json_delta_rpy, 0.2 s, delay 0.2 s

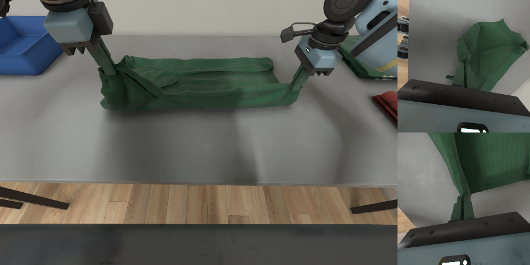R 592 -290 88, 0 0 -100, 100 0 0, 3. L 525 198 191, 15 2 -99, 98 14 15, 3. Base. Head 0 56. Camera 217 0 391, 56 0 -83, 0 -100 0

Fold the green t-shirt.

{"right": {"position": {"x": -11.6, "y": 0.0, "z": -0.4}, "grip": 0.00}, "left": {"grip": 0.05}, "base": {"forward": 10.9, "left": 0.0, "turn_left": 0.0}}
